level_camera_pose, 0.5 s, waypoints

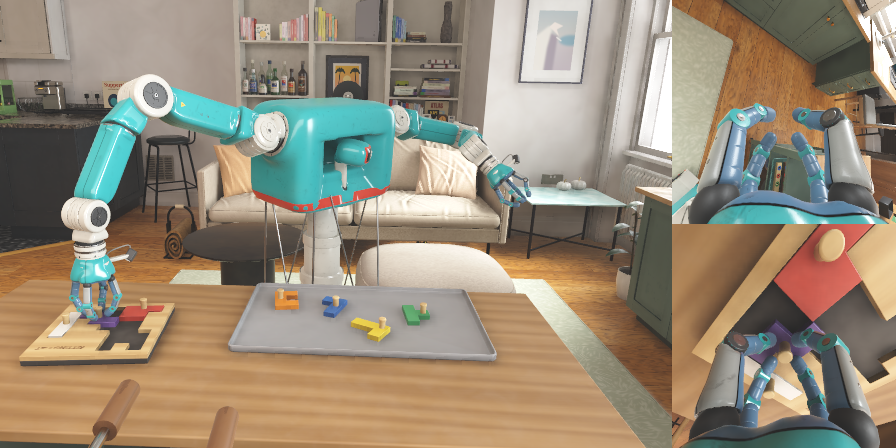R -502 496 1037, 0 100 0, 7 0 -100, 27, tips 0 -20 123, 20 0 123, 0 20 123, -20 0 123. L 573 355 1570, 64 65 -41, 61 -76 -23, 30, tips 0 22 123, 22 0 123, 0 -21 123, -21 0 123. Base. Camera 533, 0 27 96, 100 -2 0
R374624509500600500507500400027t500500500i500500500m500500500r500500500 L643589642564565459561424477030t500500500i500500500m500500500r500500500 B500500500

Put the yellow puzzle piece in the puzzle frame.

R374623509500600500506500400028t500499500m500501500 L643589642564564458561424478030 B500500499
